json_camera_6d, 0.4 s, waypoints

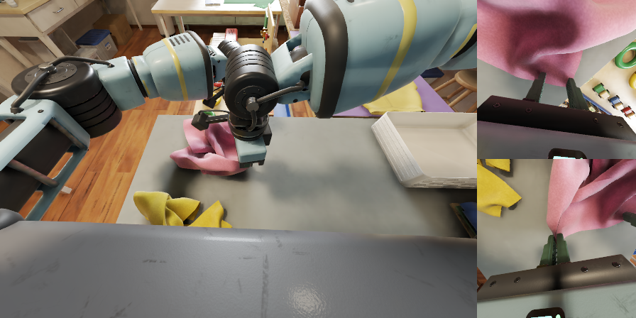R 16 6 393, 0 51 86, -16 -85 51, 4. L -7 -124 552, 2 51 86, -40 -79 47, 40. Base. Camera 428, 0 -51 -86
{"right": {"position": [0.016, 0.006, 0.393], "rotation": [-0.987, 0.136, -0.080, -0.158, -0.847, 0.508], "gripper": 0.004}, "left": {"position": [-0.007, -0.124, 0.552], "rotation": [-0.918, 0.351, -0.188, -0.397, -0.787, 0.472], "gripper": 0.040}, "base": [0.000, 0.000, 0.000]}

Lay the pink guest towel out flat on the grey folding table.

{"right": {"position": [0.016, 0.006, 0.393], "rotation": [-0.987, 0.140, -0.082, -0.162, -0.846, 0.508], "gripper": 0.001}, "left": {"position": [-0.006, -0.121, 0.554], "rotation": [-0.918, 0.350, -0.189, -0.397, -0.787, 0.473], "gripper": 0.030}, "base": [0.000, 0.000, 0.000]}
